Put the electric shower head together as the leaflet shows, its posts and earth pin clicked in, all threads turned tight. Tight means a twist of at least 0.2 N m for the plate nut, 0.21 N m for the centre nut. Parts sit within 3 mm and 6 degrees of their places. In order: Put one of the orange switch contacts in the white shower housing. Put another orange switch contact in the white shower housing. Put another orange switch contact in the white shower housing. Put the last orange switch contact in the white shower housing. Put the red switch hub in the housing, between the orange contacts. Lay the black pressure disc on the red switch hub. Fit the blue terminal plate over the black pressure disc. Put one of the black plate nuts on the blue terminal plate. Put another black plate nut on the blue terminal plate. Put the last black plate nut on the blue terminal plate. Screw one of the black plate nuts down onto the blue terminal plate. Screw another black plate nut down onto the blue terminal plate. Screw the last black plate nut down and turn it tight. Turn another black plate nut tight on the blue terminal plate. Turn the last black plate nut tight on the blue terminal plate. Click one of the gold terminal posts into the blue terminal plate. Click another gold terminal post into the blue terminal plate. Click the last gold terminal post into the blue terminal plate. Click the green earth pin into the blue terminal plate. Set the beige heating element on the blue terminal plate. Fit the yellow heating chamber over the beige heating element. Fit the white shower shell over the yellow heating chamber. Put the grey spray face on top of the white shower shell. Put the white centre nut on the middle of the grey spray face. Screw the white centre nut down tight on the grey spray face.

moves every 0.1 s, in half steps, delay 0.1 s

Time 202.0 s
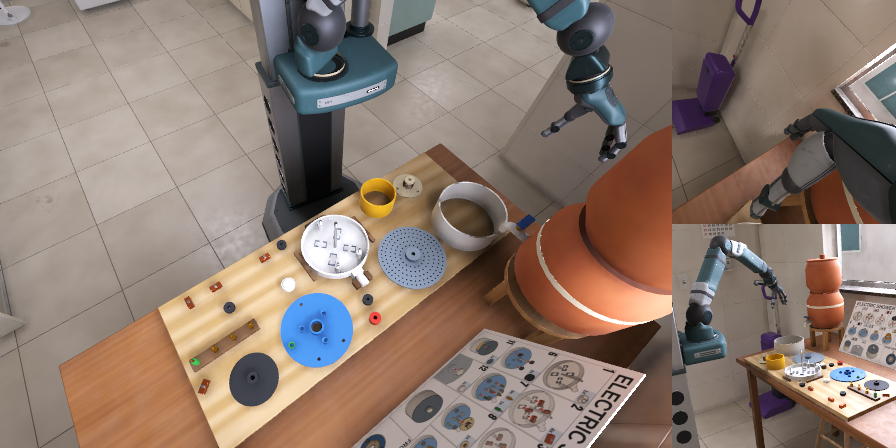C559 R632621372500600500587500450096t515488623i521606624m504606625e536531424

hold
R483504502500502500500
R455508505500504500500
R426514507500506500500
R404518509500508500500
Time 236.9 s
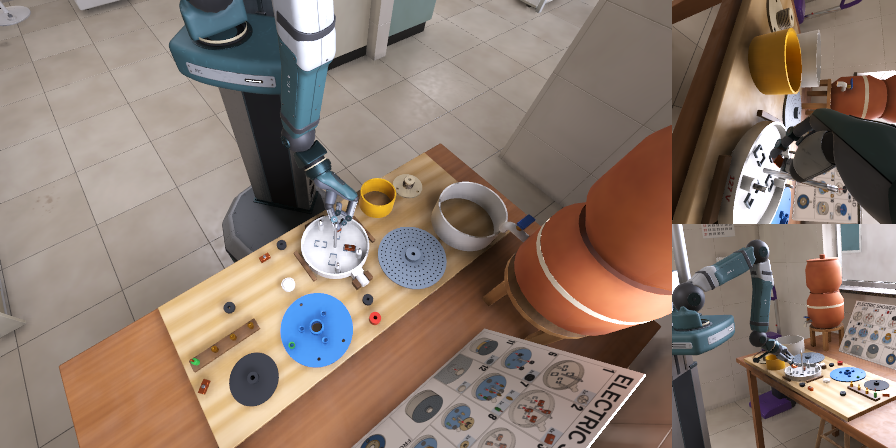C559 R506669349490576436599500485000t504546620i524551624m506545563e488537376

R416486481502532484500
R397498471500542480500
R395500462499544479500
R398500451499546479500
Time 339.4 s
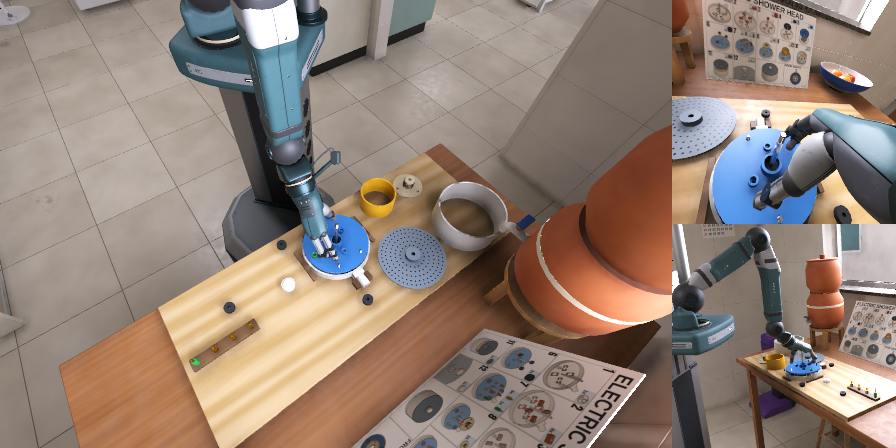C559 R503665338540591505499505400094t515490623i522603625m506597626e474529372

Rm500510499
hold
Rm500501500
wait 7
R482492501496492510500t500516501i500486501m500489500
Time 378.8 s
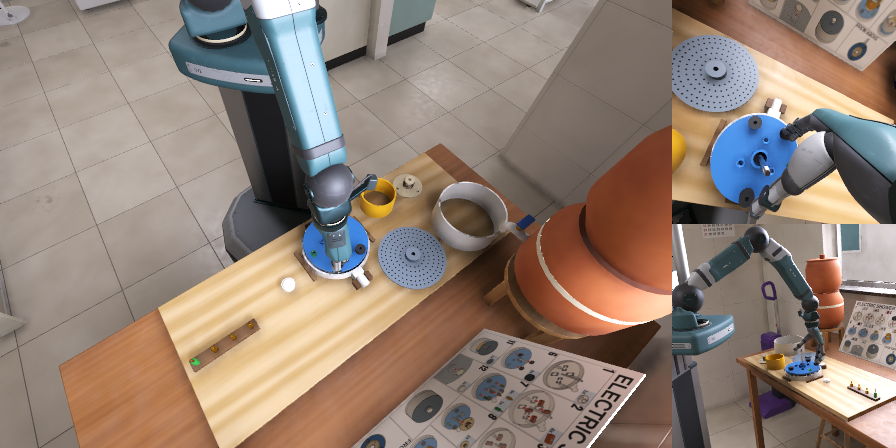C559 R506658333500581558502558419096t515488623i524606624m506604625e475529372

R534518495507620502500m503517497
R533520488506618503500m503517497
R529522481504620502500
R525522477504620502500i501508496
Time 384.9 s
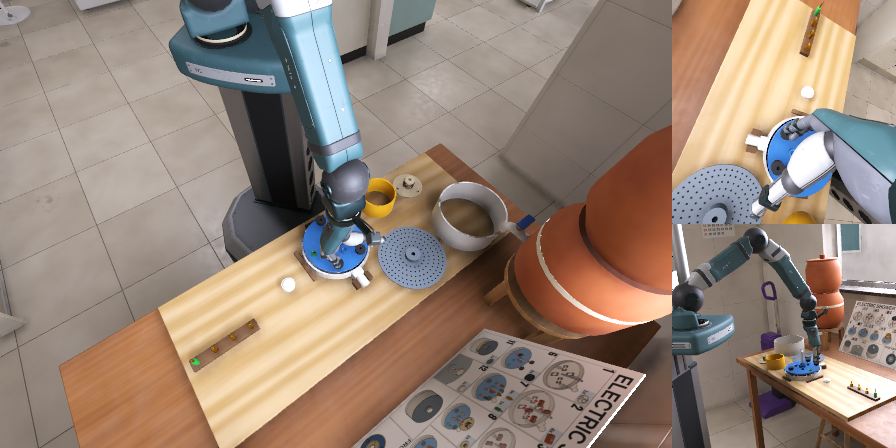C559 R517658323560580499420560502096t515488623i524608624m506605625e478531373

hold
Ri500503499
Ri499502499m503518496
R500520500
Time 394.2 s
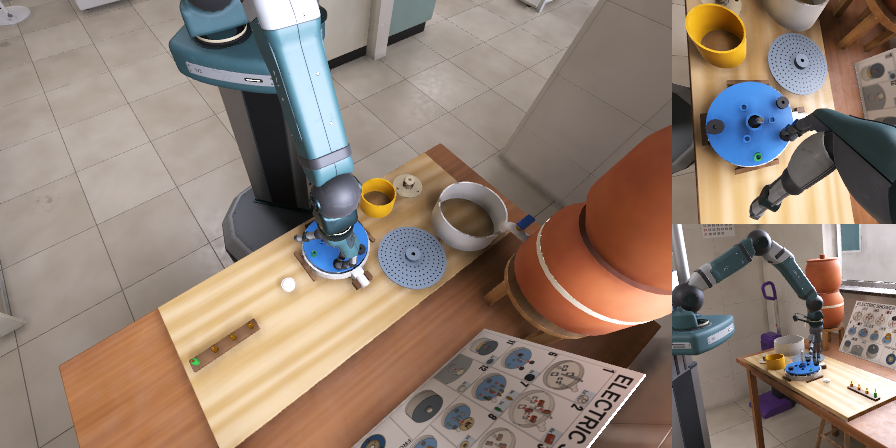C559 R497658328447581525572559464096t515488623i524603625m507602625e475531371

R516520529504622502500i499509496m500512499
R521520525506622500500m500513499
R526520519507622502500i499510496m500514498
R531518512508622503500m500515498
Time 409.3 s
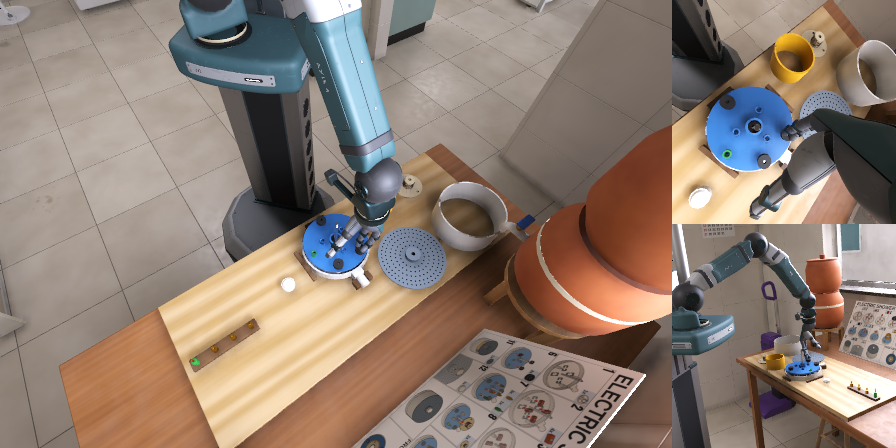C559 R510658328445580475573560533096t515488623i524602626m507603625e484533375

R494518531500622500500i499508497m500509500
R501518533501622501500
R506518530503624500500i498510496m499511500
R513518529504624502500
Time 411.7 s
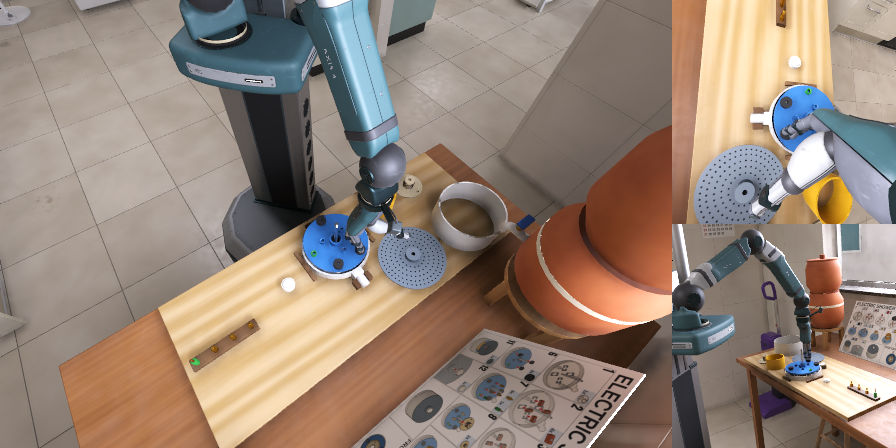C559 R530656332559581498420559505096t515488623i523601626m507614625e485529379

R489506532497388497500i501506498m500510496
R482506531499382499500m501506497
R477506525500380500500m501504498
R471506519500380500500m501502499
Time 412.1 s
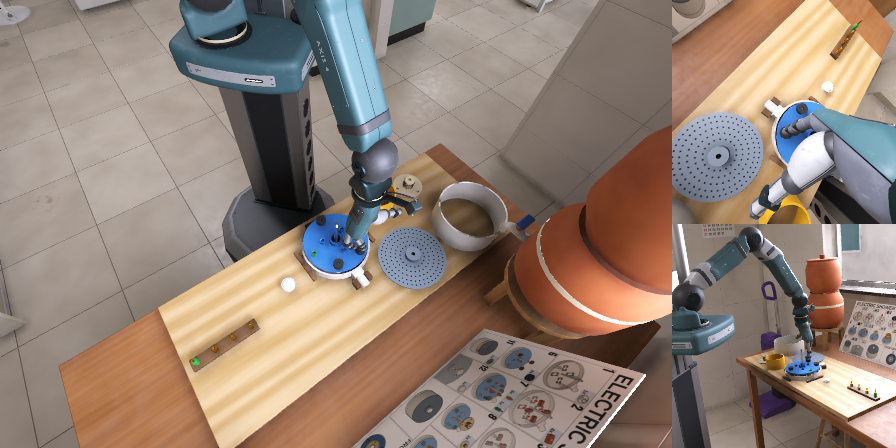C559 R527656340544580541441560446096t515488623i524603625m506617623e483528379

R469506513499380499500m502500500
R466504508499380499500m502499500
R467504501500382500500m502498500
R466504494500382500500m501497500
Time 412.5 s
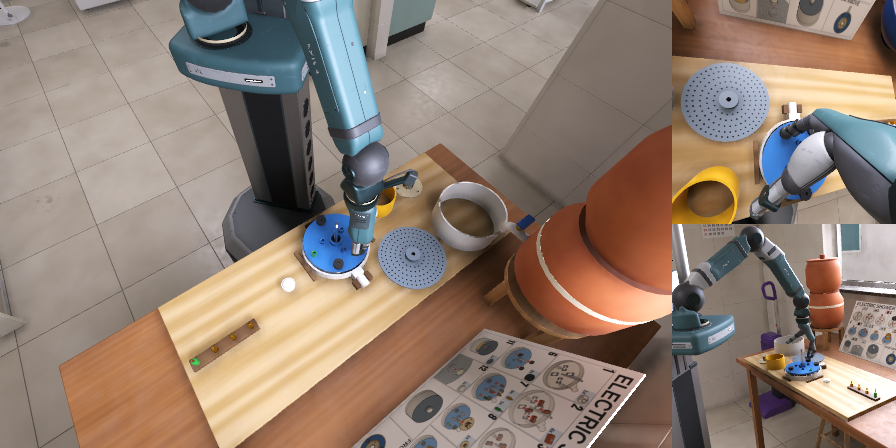C559 R519656343497580560504560420096t515488623i524604625m507614624e482528378

R468502487500380500500m501497501
R471500481500380500500m500497501
R478500474501380501500m499496501
R482500470501382501500
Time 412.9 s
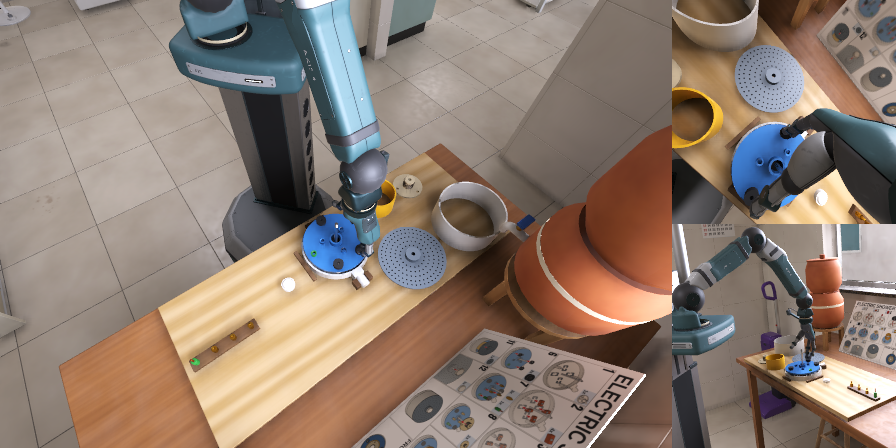C559 R511657339453580537563560451096t515488623i524604625m507610625e482530376

R489500466500382500500m499497501
R497500467500380500500
R505500468500380500500m500499500
R512500469500382500500
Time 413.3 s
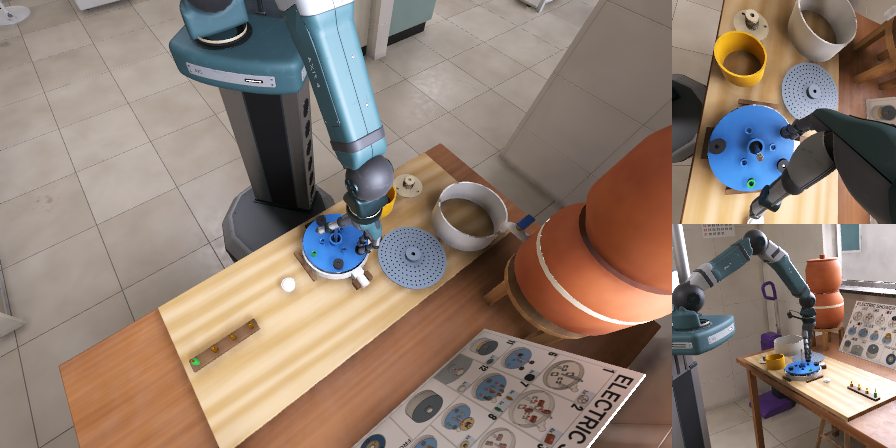C559 R509657330441580488578560517096t515488623i524604625m506606625e483532375

R518500472500382500500
R525500477500380500500
R529500481500380500500
R530502488500390500500
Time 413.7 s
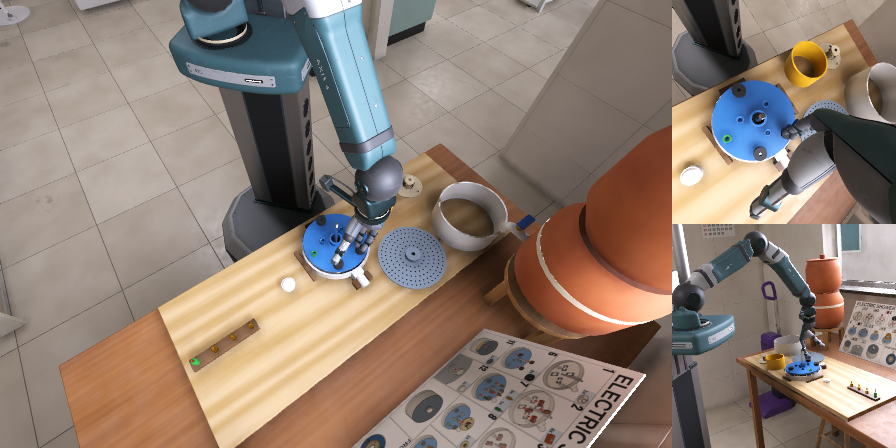C559 R514657323471580447538560570096t515488623i524604625m506606625e485533376

R518514496500430500500
R506526500500480500500
R487522501500542500500
R474520505499592499500m500504500
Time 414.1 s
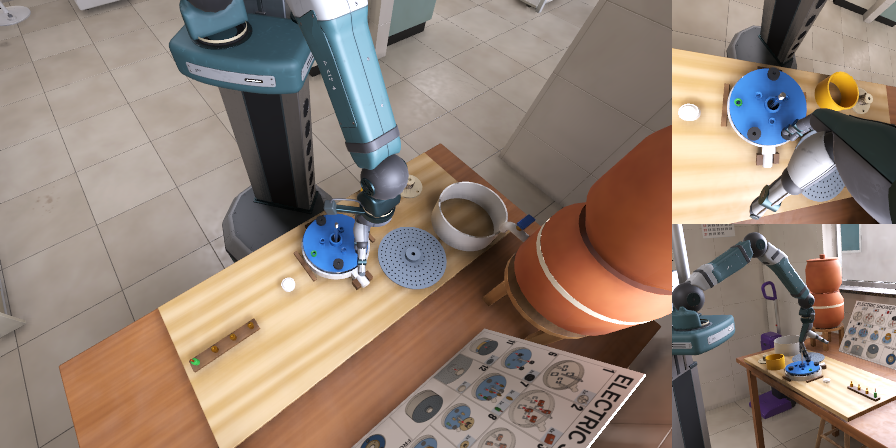C559 R518658322492580441510560580096t515488623i524602625m506602625e486534376

R469518511499616499500i500505498m500506500
R469518516499622499500i500506498m500507500
R473518521499622499500i500508497m500508500
R478518526499622499500i500508497m501509500
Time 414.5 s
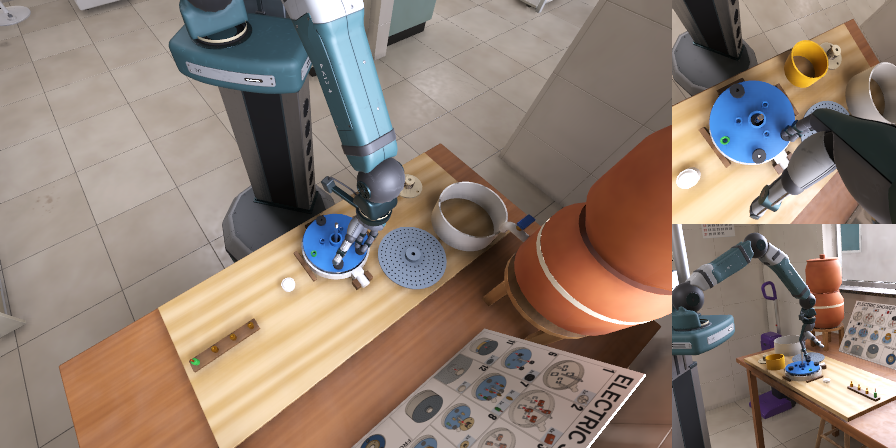C559 R511658326451580465564560548096t515488623i524602626m506602625e484534375

R485520531500622500500i500509497m500509500
R492520532500624500500m500510500
R501520533501622501500i499510496m500511499
R506520530504622502500i499511496m500512499
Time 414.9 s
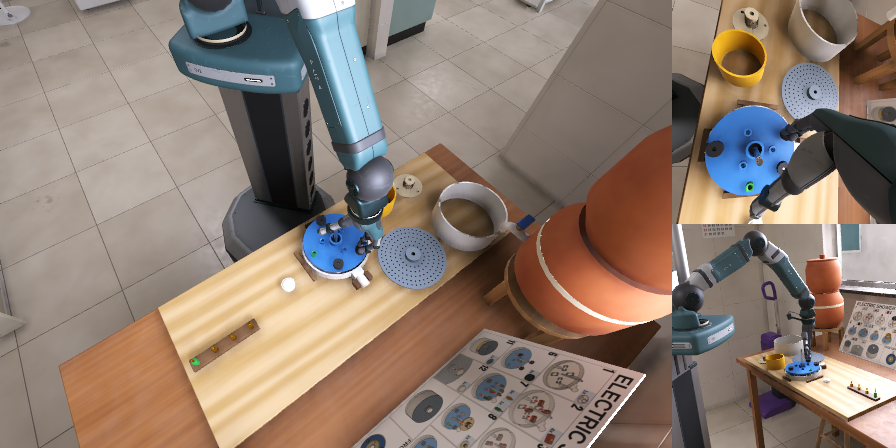C559 R510658335442581512579559481096t515488623i525602625m507602626e482531375

R513518529504624502500m499513499
R519518526504624502500i498512495m499514498
R526518519506622503500i498512495m499515498
R528518512507622502500i499512495m499516497
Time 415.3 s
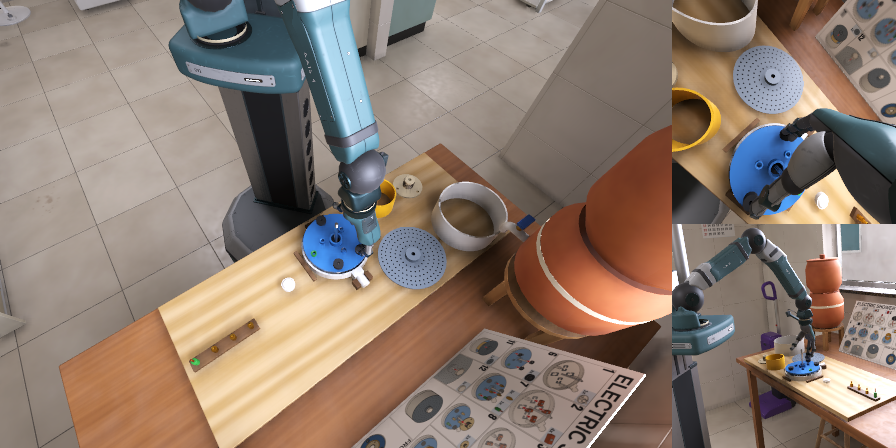C559 R515658341474582551538557428096t515488623i524604625m506602626e482529377

R531518506507622502500m500517497
R531520501507622502500m500518497
R531520492508624503500m501518497
R527520485508622503500i501509496m502518497
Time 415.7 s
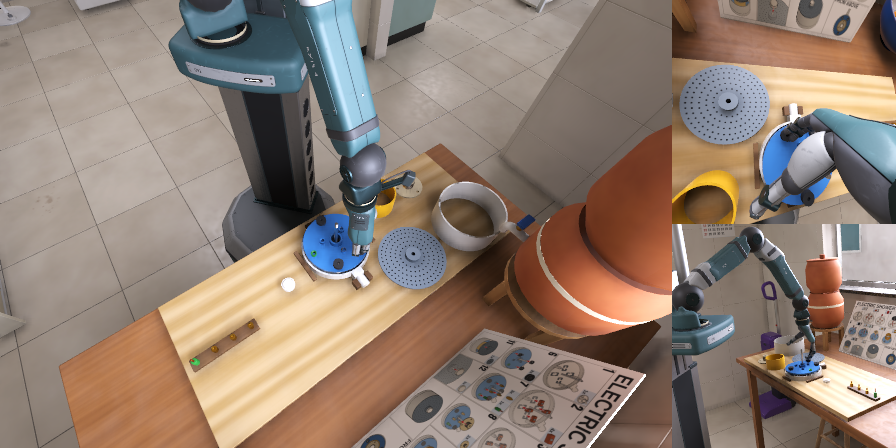C559 R523658342524581554471559425096t515488623i522606624m505603626e483529378

R525522479506622503500i502509496m502519496
R520522475504622502500i502508496m502519496
R512522472503620500500i502505498m502519496
R506524469501614501500i502503499m502519496
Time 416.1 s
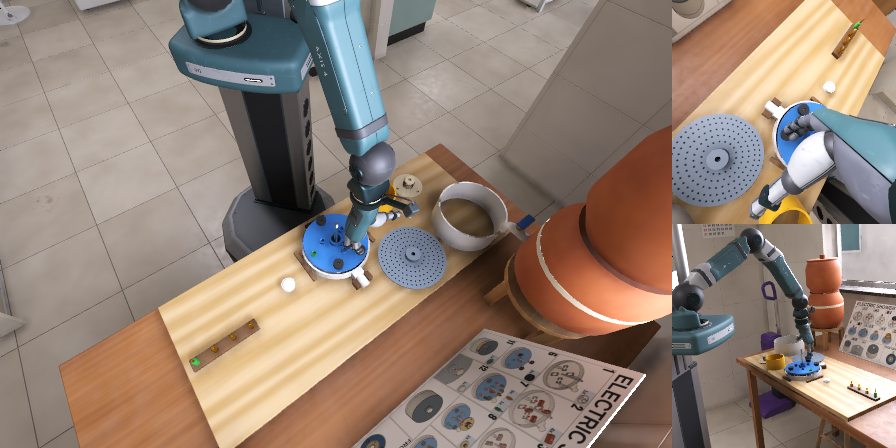C559 R529658335557580518424560475096t515488623i523608622m506604625e485530379

R503522480500574500500i501500500m502520495
R502522493499530499500i501498501
Ri500496502
Ri500494502m502520495
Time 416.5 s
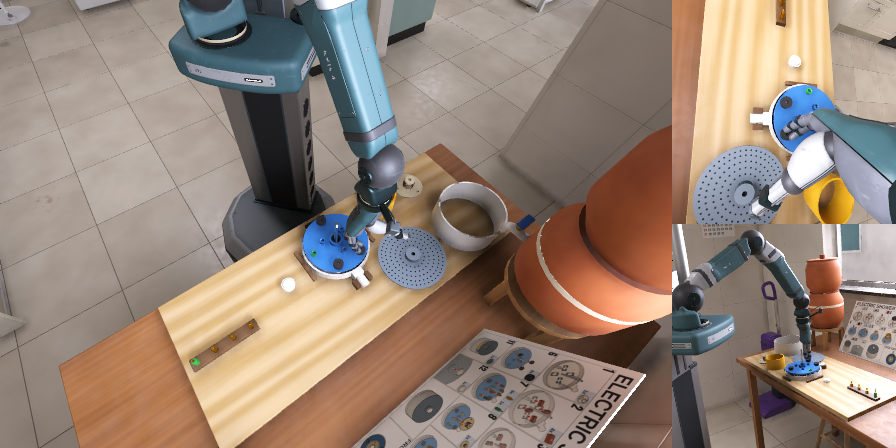C559 R530658331559581494420559510096t515488623i524607623m507605625e486531378

Ri499491503m501521495
R501518499i499492502
R501506499i500502500m501522495
R501496501497494497500i500506499
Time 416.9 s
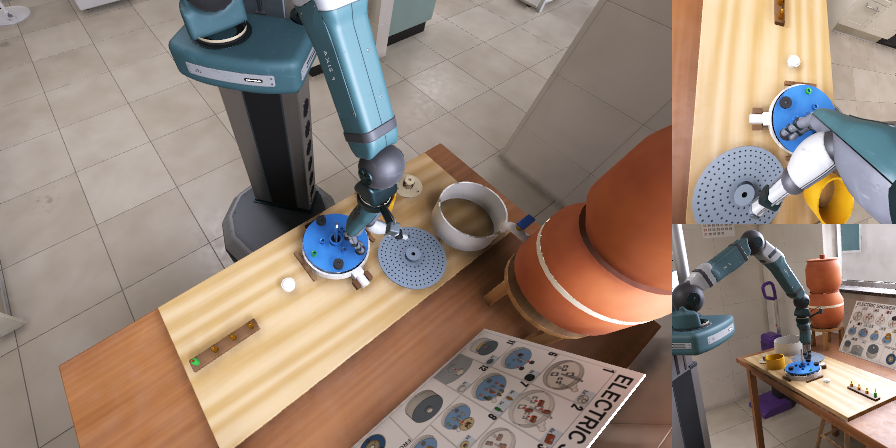C559 R530658331559581494420559510096t515488623i524598626m507605625e486531379

R500496514497454497500i500506499m501521495
R495500527497410497500i500503499
R488504531499386499500m500511497
R481506529499380499500m500508497
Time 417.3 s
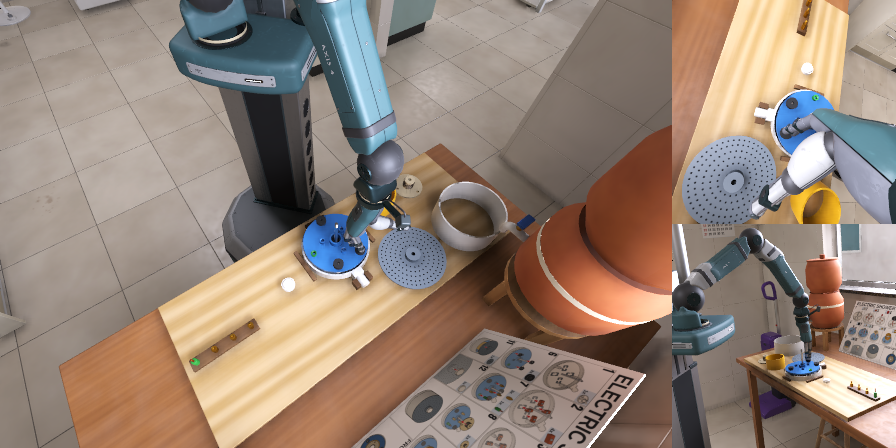C559 R530656336557580519424560476096t515488623i524604625m507617624e485529379

R475508526499380499500m501505498
R473508521499382499500m501504498
R470506515500380500500m501503499
R466506508500380500500m501502499
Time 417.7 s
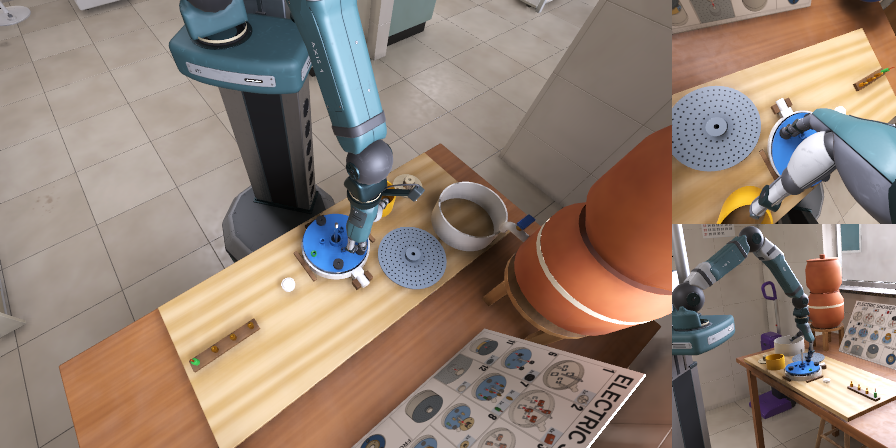C559 R523656342523580556470560426096t515488623i524604625m506614624e483528378

R465504501500380500500m501501499
R465504492500380500500m501500499
R468502487500380500500m501499500
R472502480500382500500m501499501
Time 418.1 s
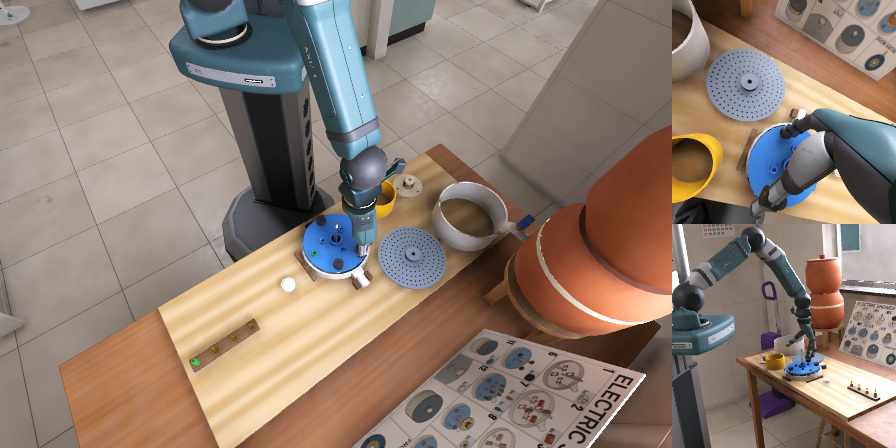C559 R514657342472580553537560429096t515488623i524604625m507612624e481529377

R478500474501382501500m501498501
R482500470501380501500m500497501
R489502469500380500500
R497502467500382500500m499497500
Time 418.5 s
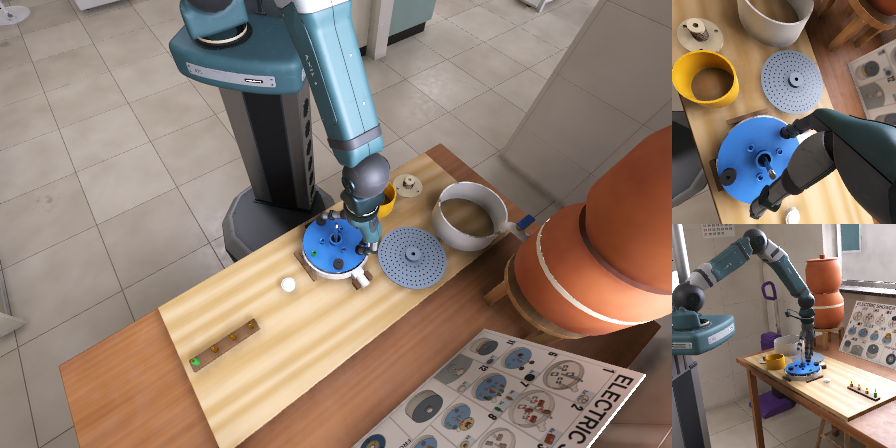C559 R509657334441580514578560482096t515488623i524604625m507609625e482531375

R505500468500382500500m499498500
R512500469500380500500
R518500472500380500500
R523500475500380500500
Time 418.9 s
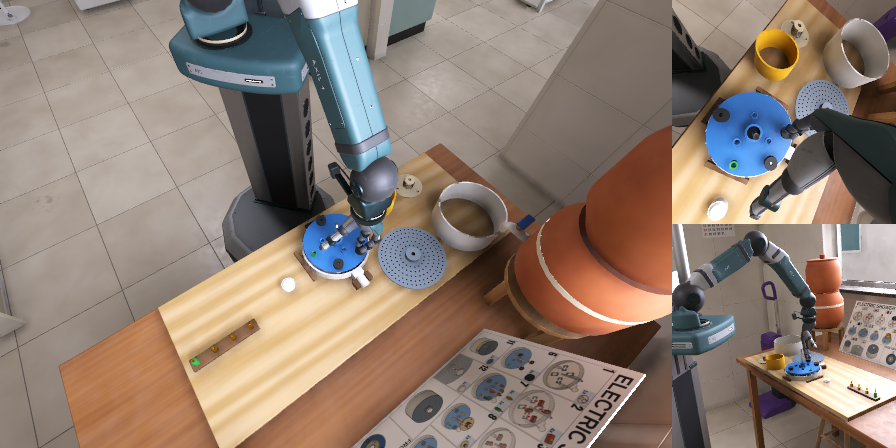C559 R511657326452580464564560548096t515488623i524604625m506607625e484533376

R529500481500382500500
R530502488500390500500
R520514495500428500500
R506524500500480500500
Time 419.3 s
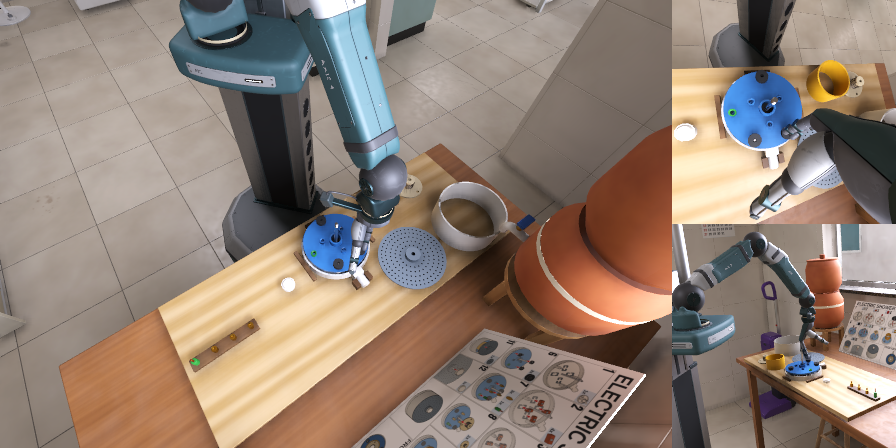C559 R518657321492580440510560579096t515488623i524604625m506607625e485534376

R486522502500544500500
R474520505499592499500
R469520511499616499500i500505498m501506500
R469520516499622499500i500506498m500507500
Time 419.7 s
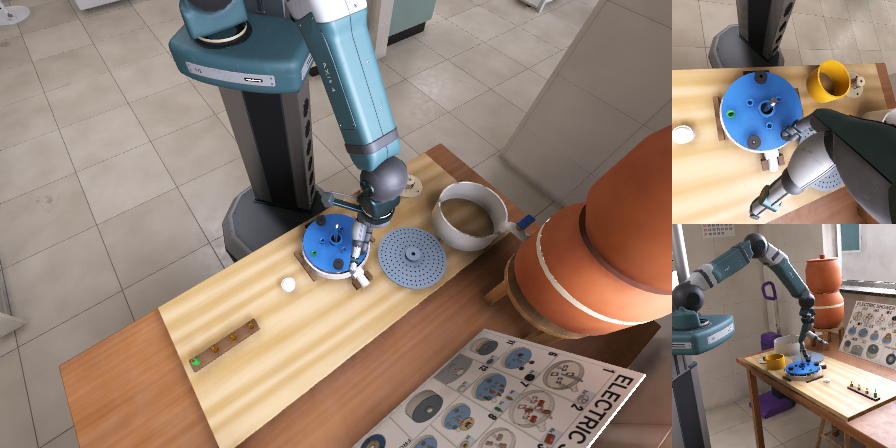C559 R515658324471580448538560570096t515488623i524601626m506602625e485534375

R473520521499622499500i500508497m500508500
R478520526499622499500m500509500
R484520529500622500500i500509497m500510500
R492520532500624500500i499510496m500511500
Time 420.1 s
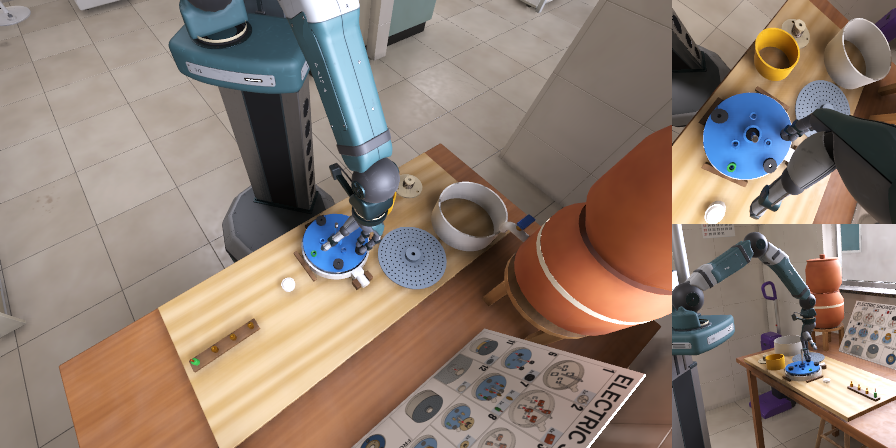C559 R510658330441580487578560516096t515488623i524601626m507602625e483533375

R501520533501624501500i499510496
R506520530504622502500i499511496m500512499
R513520529504622502500i498512496m500514498
R519520526504624502500i498512495m499515498
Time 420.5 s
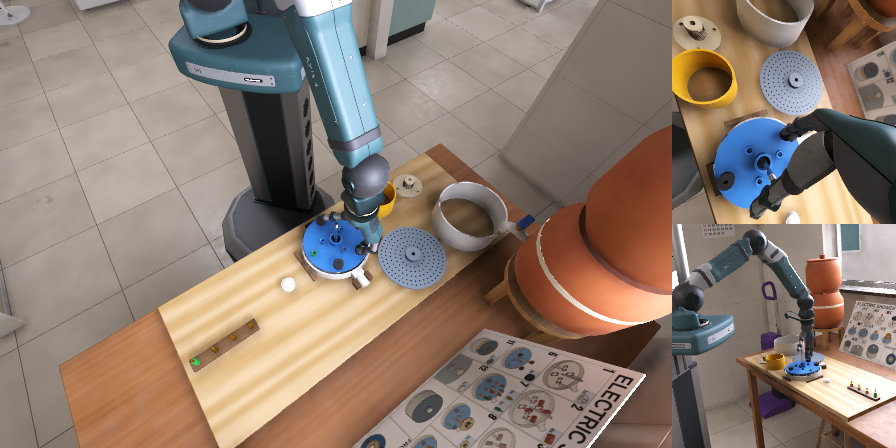C559 R511658338453581535564558450096t515488623i525602625m507601626e482530376

R525520520506624503500i498513495m499516498
R528518512508622503500i499512495m499517497
R531520506508622503500m500518497
R531520498507624502500i500511495m500519496
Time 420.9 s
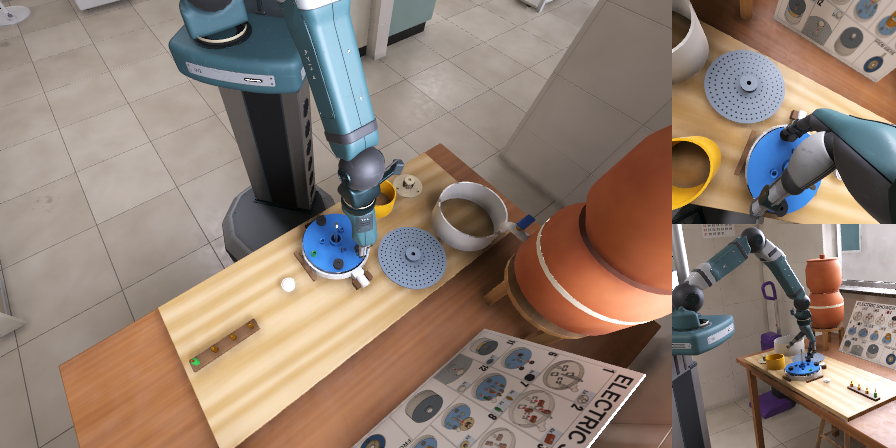C559 R519658342499581558505558419096t515488623i523605625m506602626e483529377

R530522494506622503500i501511495m501519496
R527522485507622502500m501520496
R525522479506622503500i502509496m502520496
R520522475506622503500
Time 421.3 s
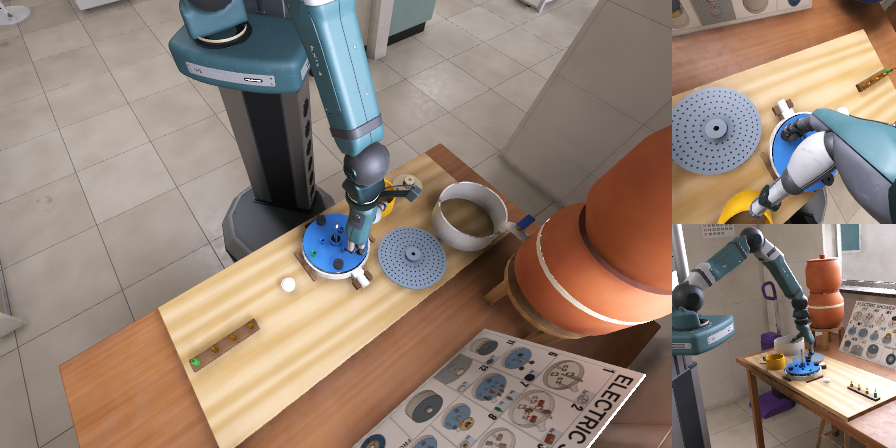C559 R527658339545580539442560445096t515488623i522607624m505603626e484529378

R513524471504622502500i502508496m502521495
R505524470501614501500i502507497m502520495
R500524480500574500500i502506497
Ri502505498m502520495
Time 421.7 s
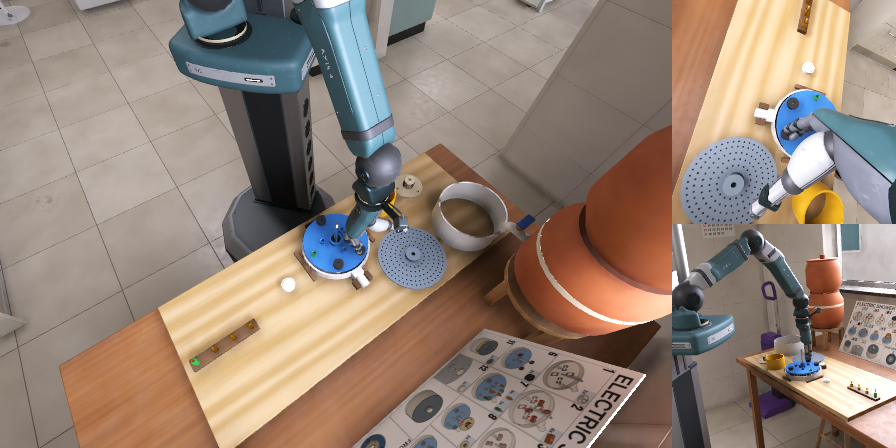C559 R530658331560580497420560505096t515488623i524609623m506605625e486531378

hold
Ri501504498
R499522501i500503498m502520495
R499510501497502497500i500503499
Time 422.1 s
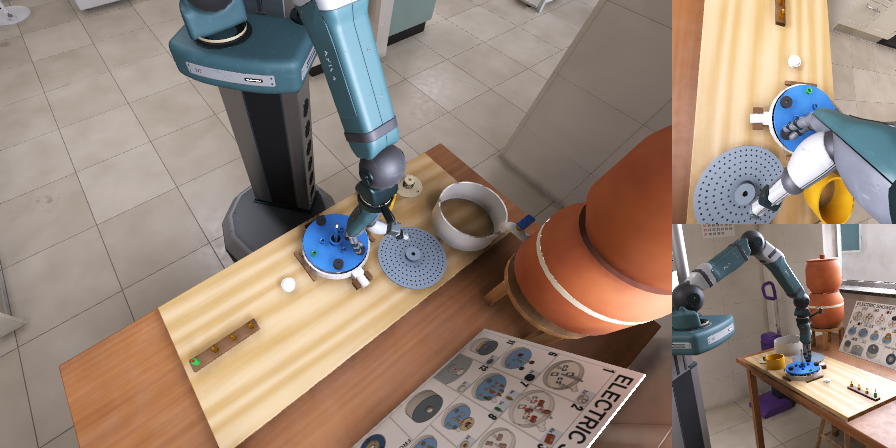C559 R530658331559581494420559510096t515488623i525609623m507606625e486531378

R500498503497494497500i500502499
R500496511497458497500i499500500
R495502524497416497500i499495502m501515496
R489506529497394497500i499498501m500510497
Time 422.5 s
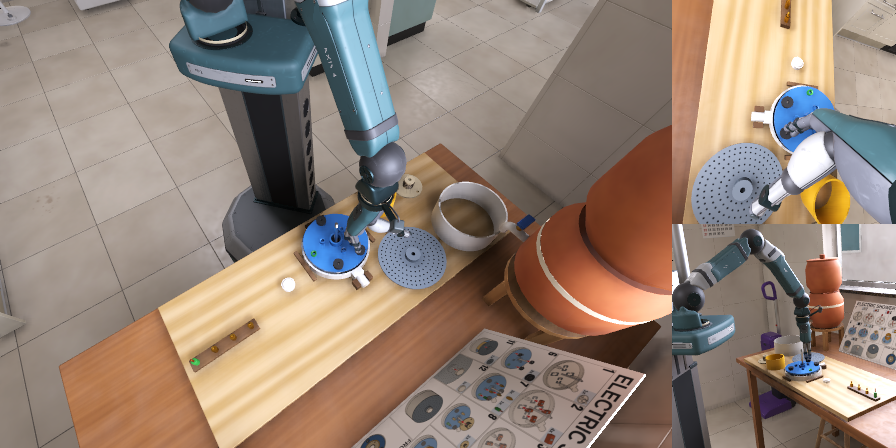C559 R530657333559580506420560493096t515488623i524607624m508615624e485529379

R485506528499390499500i500499500m500507498
R480506525499390499500m500505498
R474506522499390499500m500504499
R471506516500390500500i500501500m500503499
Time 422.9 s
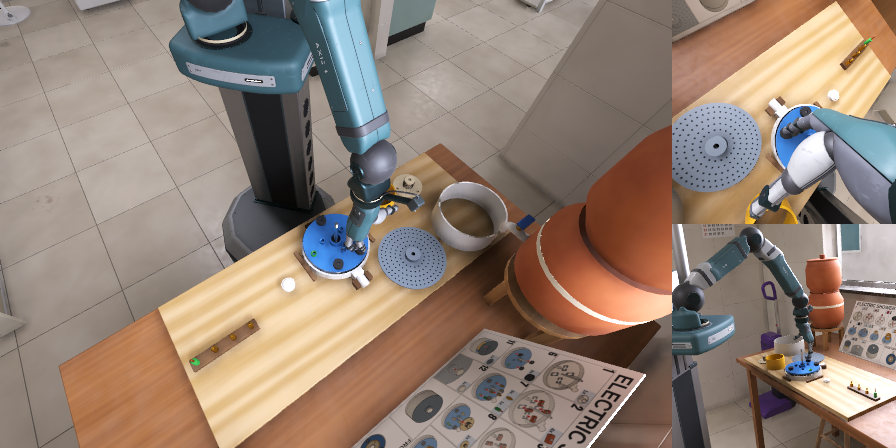C559 R526657341538580547450560438096t515488623i524605624m506614624e483528379

R470506509500390500500m500502500
R467504503500388500500m501501500
R468504498500388500500m501501500
R469504491500390500500m501501500
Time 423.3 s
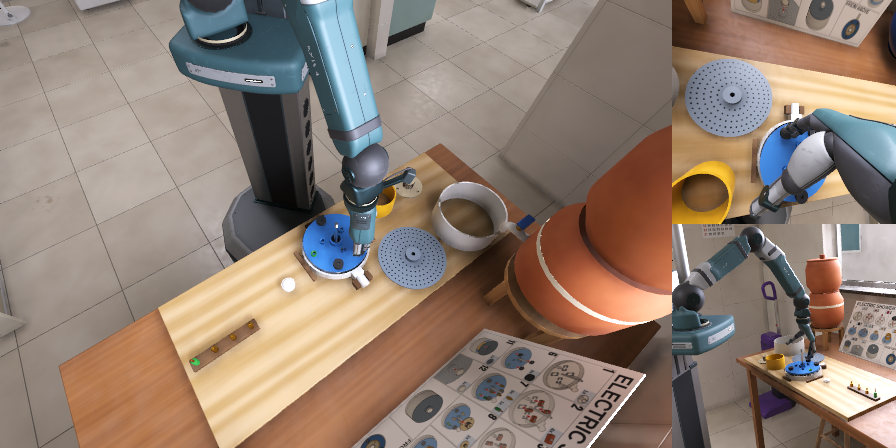C559 R518657343493580560510560421096t515488623i524606624m506611625e482528377

R471504487500390500500m501500500
R474502481500388500500
R481504477501396501500m501500499
R489514483501434501500
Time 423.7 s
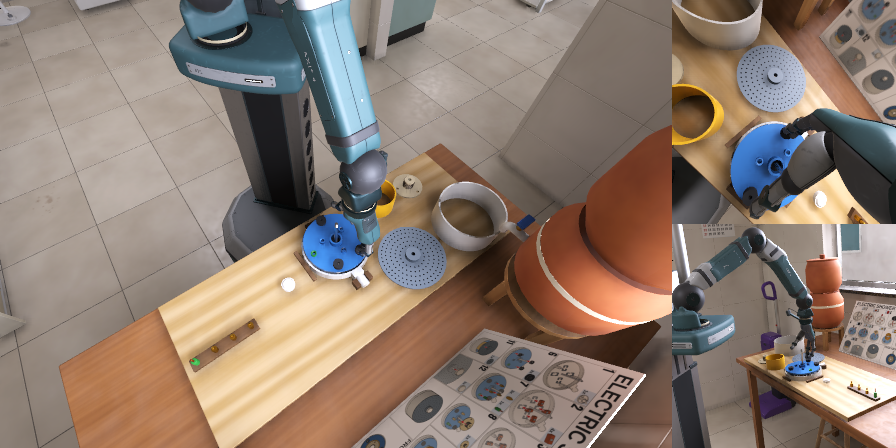C559 R511657339452580536564560452096t515488623i524606624m507609625e482530376

R496526496500482500500m500501500
R503524511500542500500
R509522521504588502500
R515520524506608503500m499507500
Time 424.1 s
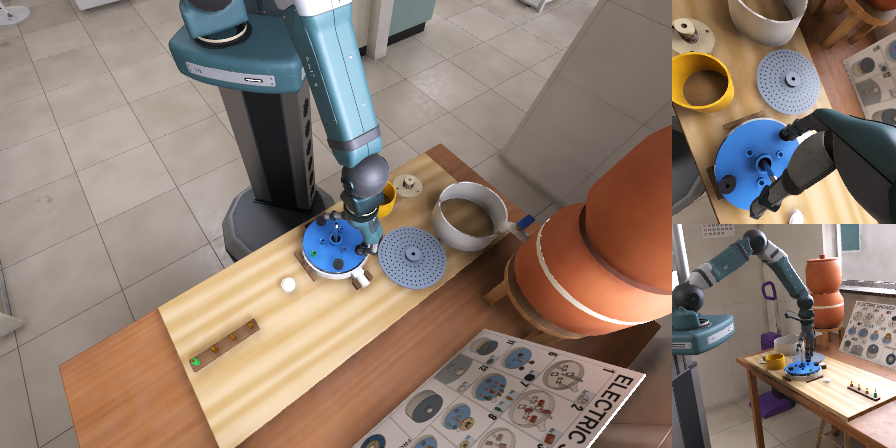C559 R512659338454582535564558450096t515488623i524602625m507602625e482530376

R519520523507612502500i500505498
R524518519508614503500i500507498m499510499
R527518513508614503500i501508497m500511499
R528518506508614503500m500513499
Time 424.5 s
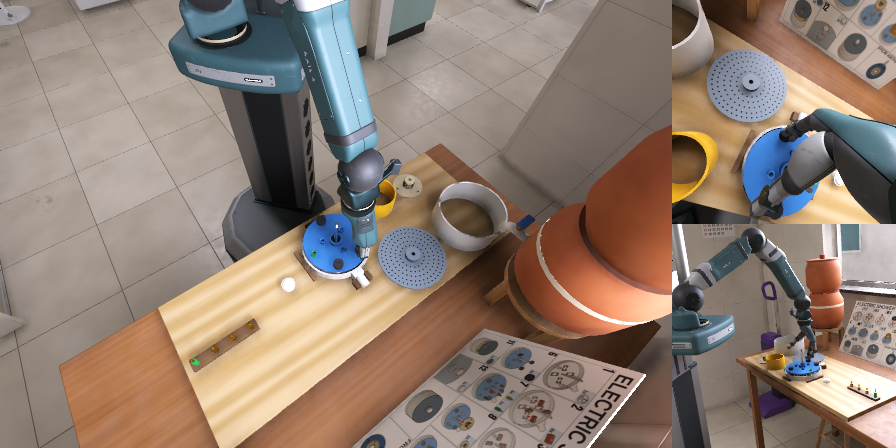C559 R518659342495582557511558419096t515488623i523602626m506601625e482529377

R528520501508614503500i502509497
R530520494508612503500i502509497m501514499
R527522488506612503500m501514498
R524522482506612503500i503509497m501515498
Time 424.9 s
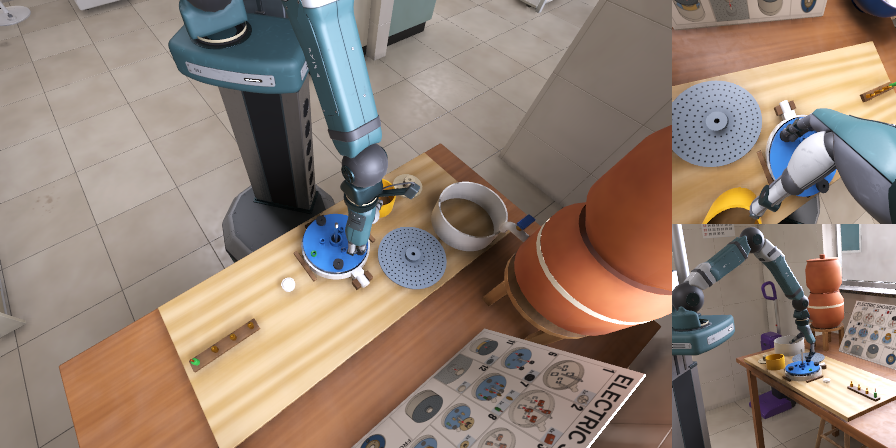C559 R526658340539580545450560437096t515488623i522604625m505603625e484529378

R520522478504612502500m501515498
R513524473501612501500i503509496m501515498
R508524473500606500500m501515498
R503524483500568500500i503508497
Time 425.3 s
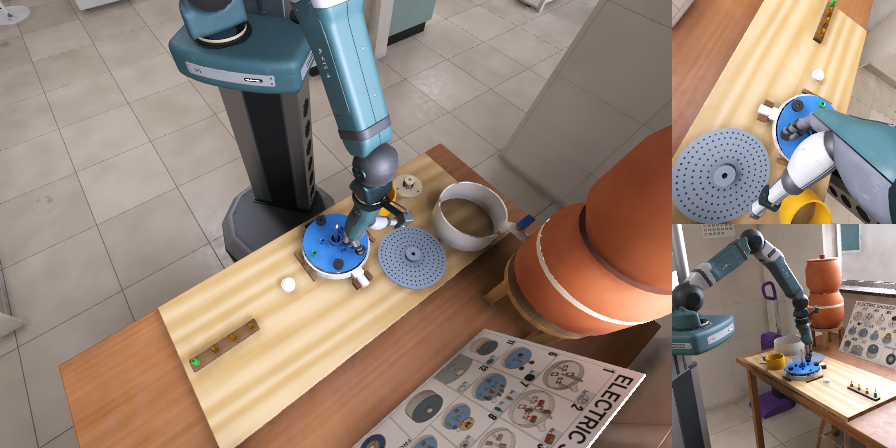C559 R529658333560580506420560493096t515488623i524605624m506604625e486531378

R502522493499528499500m501516498
hold
Rm500516498
hold
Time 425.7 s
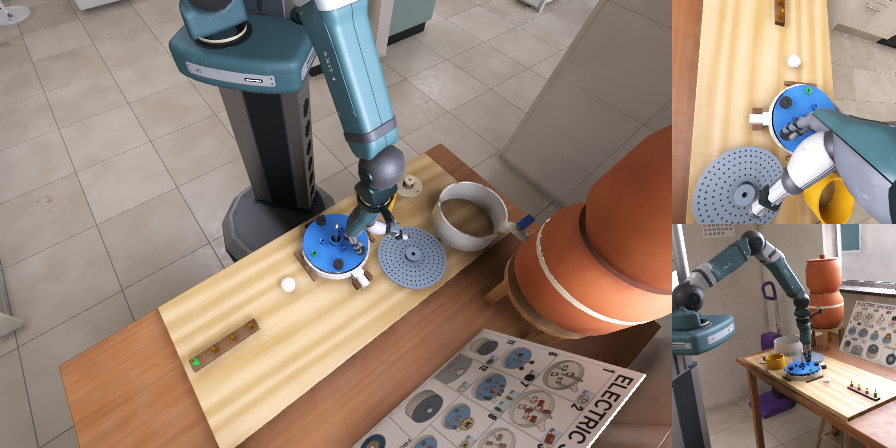C559 R530658331559581494420559510096t515488623i525607624m507605625e486531378

Rm500517497
Ri501506497
hold
Ri500505498m500518497
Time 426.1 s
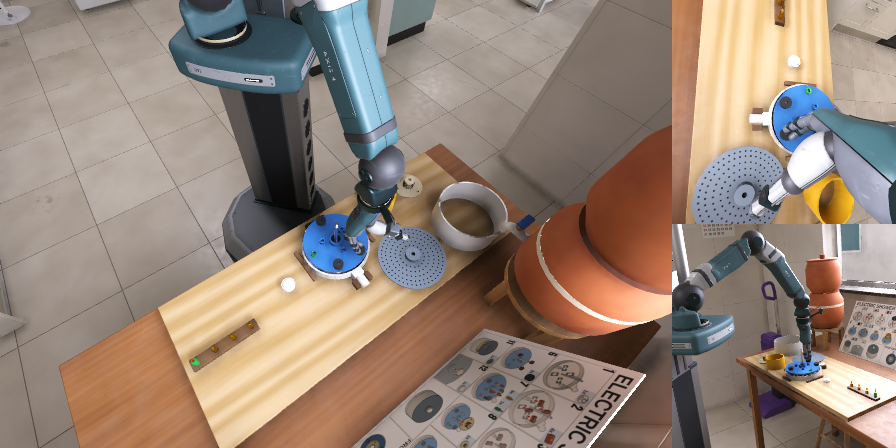C559 R529658331559581494420559510096t515488623i525608623m507605626e486531378

R501520501i500504498m500518496
R501508501
R501498504497488497500i500502499m500518496
R501496516497446497500i499498501m500518496
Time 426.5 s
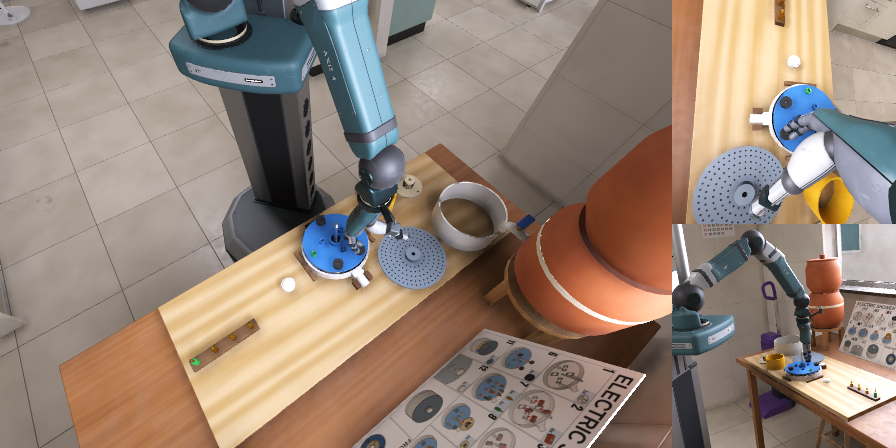C559 R530657331559581496420559507096t515488623i525611622m506609625e486531379

R495500527497406497500i499496502
R487504532497386497500i499496502m500510497
R482506528499384499500m500508497
R477506525499384499500m501506498
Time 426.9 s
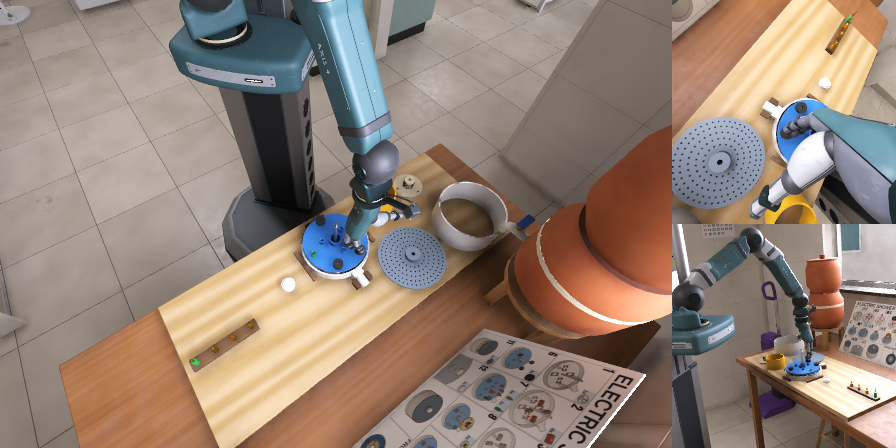C559 R528657339547580537437560451096t515488623i524607624m505613625e484528379

R471506519499382499500m501505498
R469506513500382500500m502504498
R467504506500382500500m502503499
R466504499500384500500m502503499
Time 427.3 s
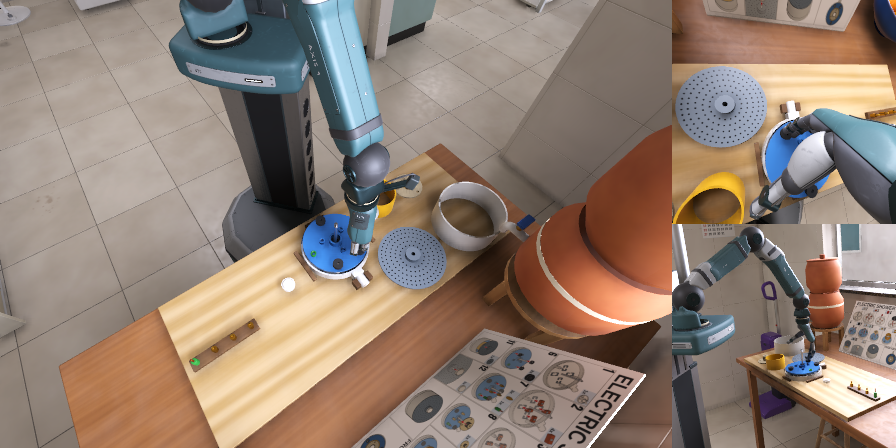C559 R520657343503580560496560420096t515488623i524606624m506612624e482528378

R470508495500398500500m501502500
R482520495500440500500m501501500
R497528500500492500500m501501500
R511526509501552501500
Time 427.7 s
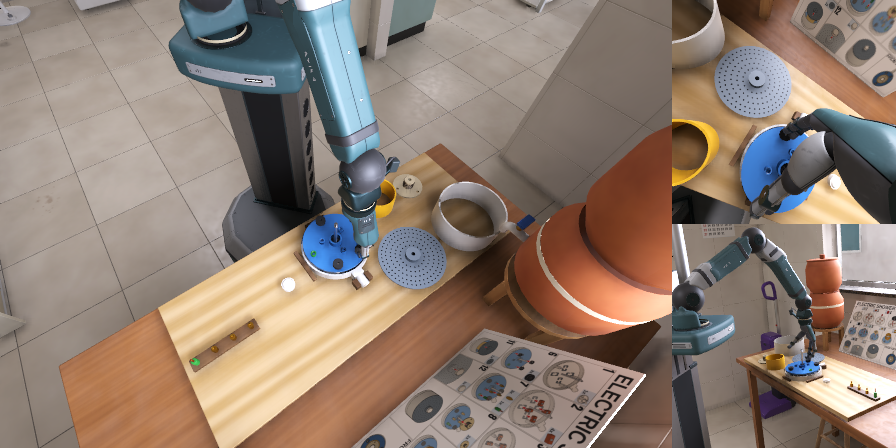C559 R515658341478581554532558425096t515488623i524605624m506604625e482530376

R524522513506596503500
R531520509508616503500m501508500
R531520504508620503500i501503499m502509500
R531522498506618503500i502504499m503510500
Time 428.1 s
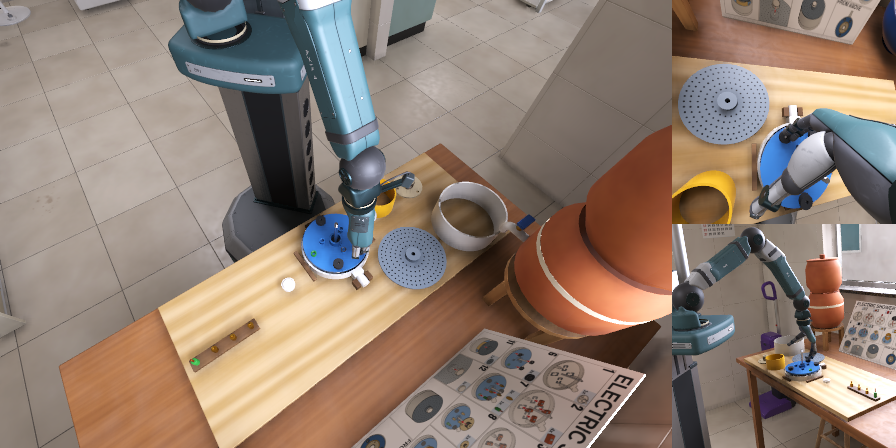C559 R522658341522581555473559424096t515488623i522603625m505603625e483529377

R530522491506618503500
R527522485506618503500i502504498m504511500
R523522478504618502500i502504498
R519524474501618501500
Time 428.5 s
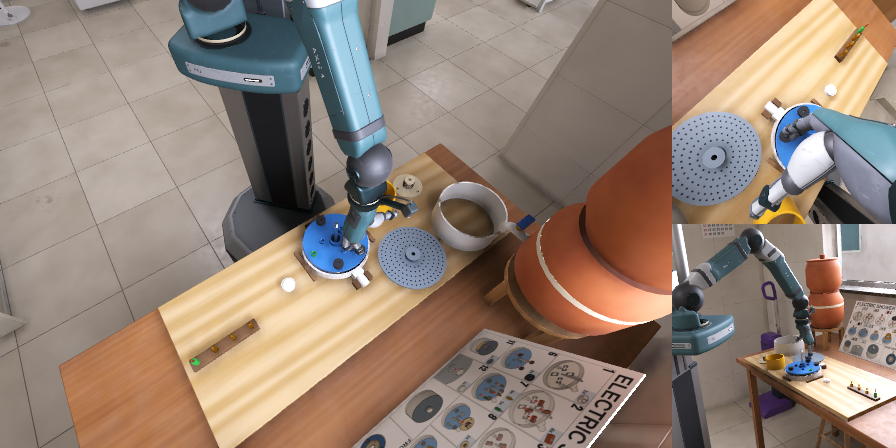C559 R528658336556580522425560471096t515488623i524604625m507605624e484530378

R515524475500604500500i500503499m502510501
R512524483499564499500i500502499
hold
hold
